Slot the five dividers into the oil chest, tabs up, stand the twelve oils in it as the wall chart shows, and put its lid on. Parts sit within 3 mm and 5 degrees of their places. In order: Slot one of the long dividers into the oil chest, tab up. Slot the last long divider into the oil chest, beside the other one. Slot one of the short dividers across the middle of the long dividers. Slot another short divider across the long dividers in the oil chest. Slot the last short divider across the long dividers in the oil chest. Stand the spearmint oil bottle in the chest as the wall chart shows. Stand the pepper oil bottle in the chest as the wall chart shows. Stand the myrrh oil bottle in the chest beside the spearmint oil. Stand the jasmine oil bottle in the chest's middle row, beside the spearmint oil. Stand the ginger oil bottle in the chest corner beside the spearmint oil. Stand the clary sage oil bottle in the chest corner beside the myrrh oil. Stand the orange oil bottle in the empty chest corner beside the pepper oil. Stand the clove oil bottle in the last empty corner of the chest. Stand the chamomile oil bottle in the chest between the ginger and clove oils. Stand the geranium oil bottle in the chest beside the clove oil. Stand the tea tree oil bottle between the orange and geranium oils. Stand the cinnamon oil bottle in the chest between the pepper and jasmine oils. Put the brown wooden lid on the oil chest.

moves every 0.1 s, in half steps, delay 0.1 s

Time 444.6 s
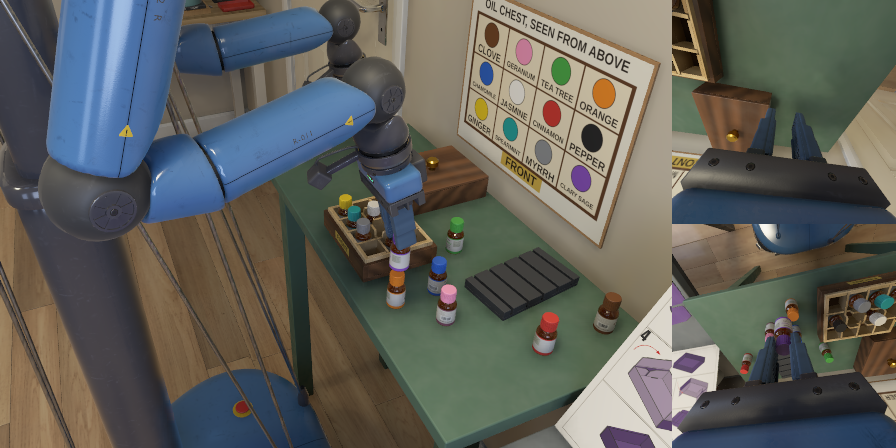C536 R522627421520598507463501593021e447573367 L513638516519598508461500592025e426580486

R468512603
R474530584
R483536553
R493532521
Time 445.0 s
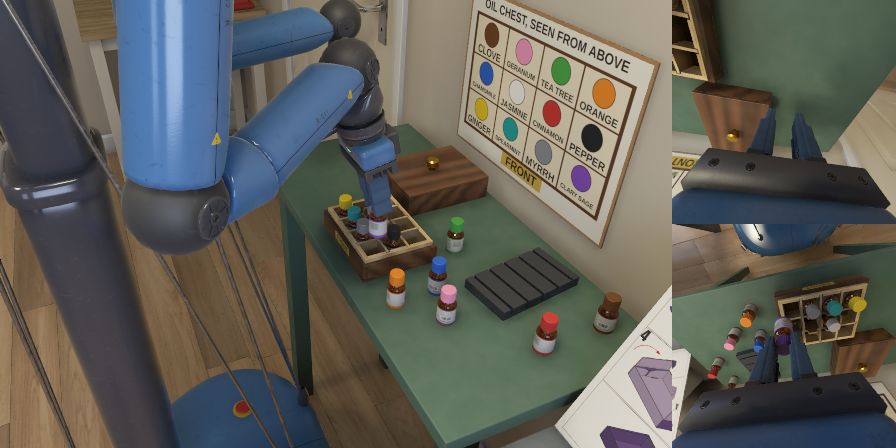C536 R515630442520598507463501593021e464578369 L513638517519598508461500592025e426580486

R497522503
hold
hold
R500500500
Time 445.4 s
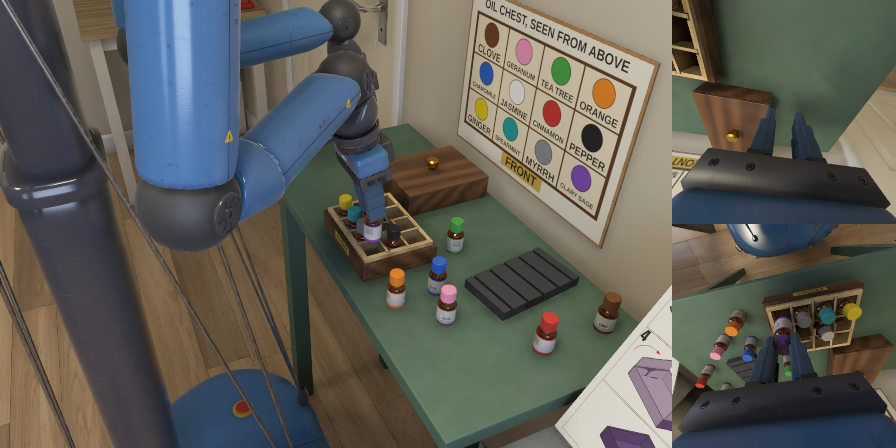C536 R514635445519598508462500593021e465578370 L513638516519598508461500592025e426580486

hold
R500506500
R500514500
R501526498
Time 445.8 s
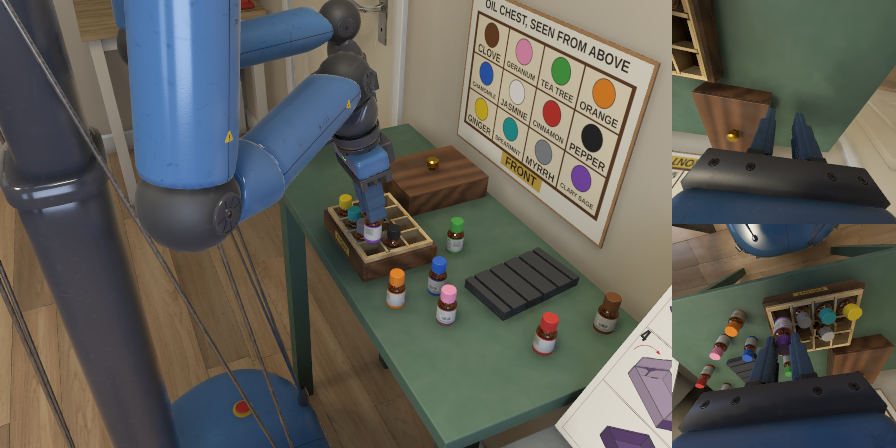C536 R514636445519598508462500593021e465578370 L513638517519598508461500592025e426580486

R502540501
R500544500
R500540500
R500530500
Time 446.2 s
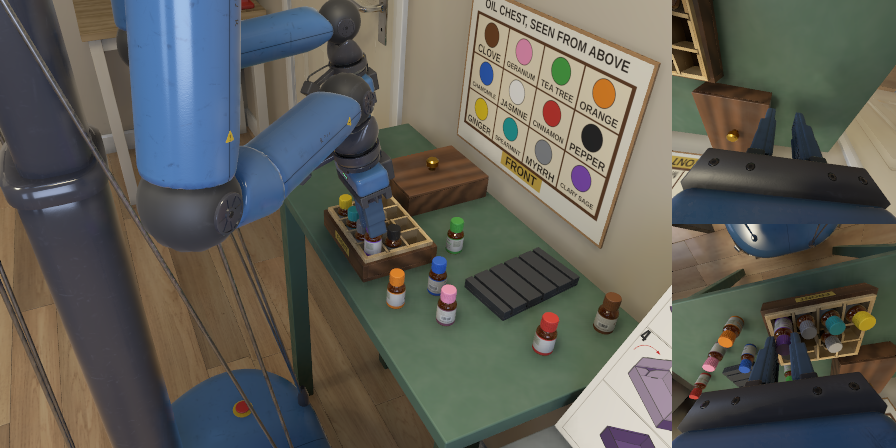C536 R514644445519598508463500593021e465578370 L513638516519598508461500592025e426580486

R500518500500500500510
R500508500500500500505
hold
hold
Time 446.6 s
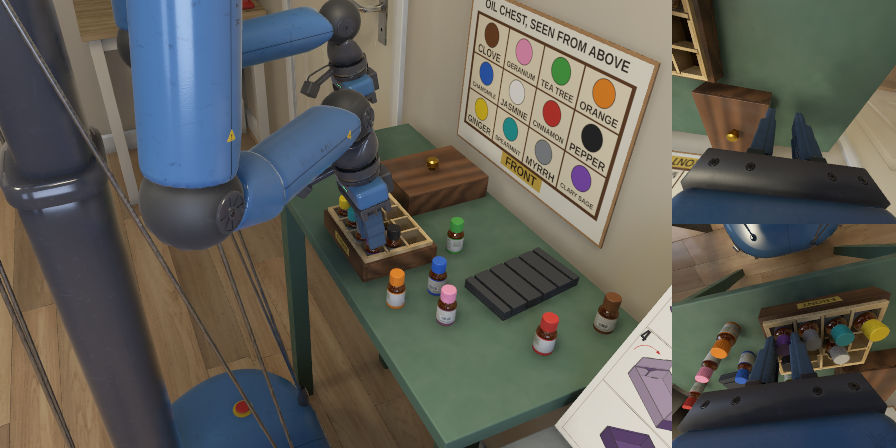C536 R514648445519598508462500593023e466578371 L513638517519598508461500592025e426580486

hold
hold
hold
R500486500
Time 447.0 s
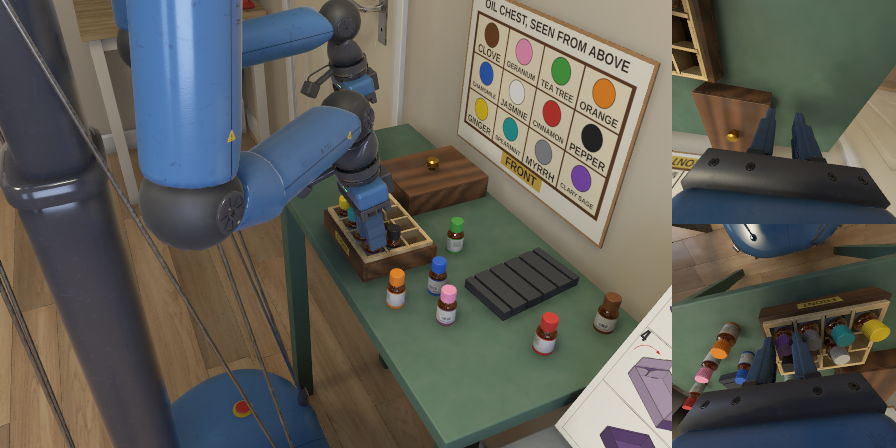C536 R514649445519598508462500593026e466578371 L513638517519598508461500592025e426580486

R500468500500500500517
R506460481
R517462453
R526480429
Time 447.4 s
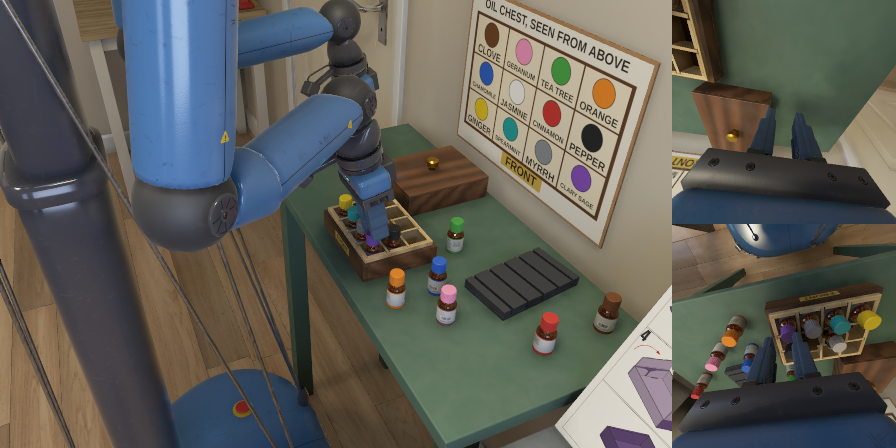C536 R516642442519598508462500593026e464578370 L513638517519598508461500592025e426580486

R532498416
R530506425
R520506450
R510504474
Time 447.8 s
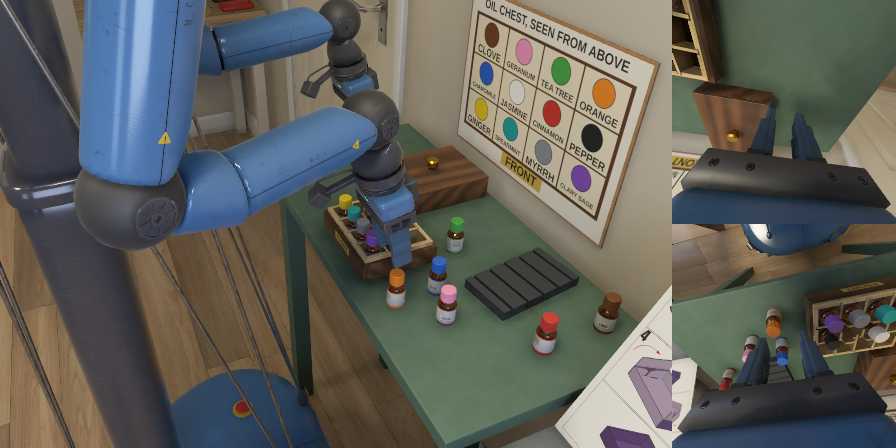C536 R522641426519598508462500593043e453575368 L513638516519598508461500592025e426580486

hold
hold
hold
R499512497
